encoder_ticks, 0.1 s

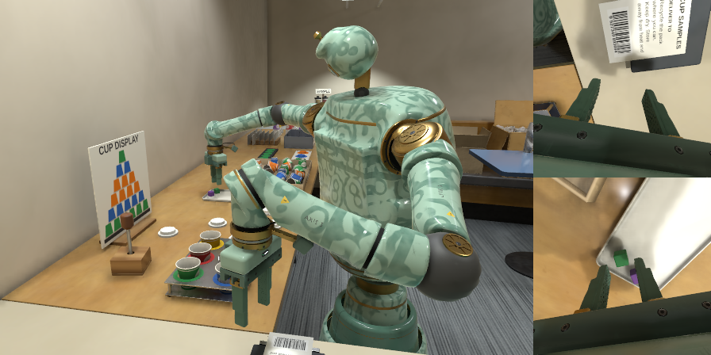R joints 60 91 -66 73 121 -88 -12, 364 -668 59, 0 0 -100, -32 95 0, 33. L joints 63 57 -43 109 129 -139 45, 472 336 133, 1 0 -100, 75 66 0, 57. Torso joints 272. Base. Camera 609 872 518, -28 -92 -28, -96 29 -1
2727,3081,1293,2881,3430,1050,1917,33,2762,2702,1559,3283,3511,465,2560,57,272,0,0,2048

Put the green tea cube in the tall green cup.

2704,3063,1276,2864,3416,1100,1893,33,2762,2703,1559,3284,3511,465,2560,57,272,0,0,2048
